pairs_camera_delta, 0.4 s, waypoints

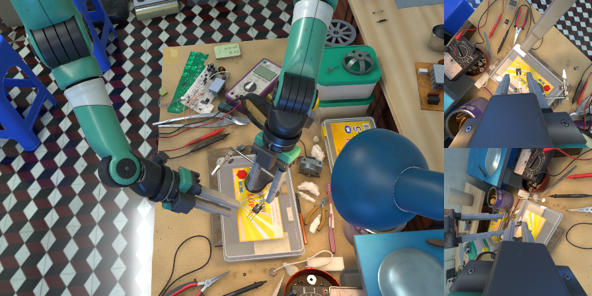R 16 122 824, 80 34 49, -57 67 47, 16. L 83 89 843, -17 74 65, -76 -52 39, 36. Base. Camera 962, -6 -53 -84

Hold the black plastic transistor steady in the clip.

R: position x=+2 y=+18 z=+28 | L: position x=+2 y=+18 z=+28 | base forward=+0 left=+0 turn_left=+0.0
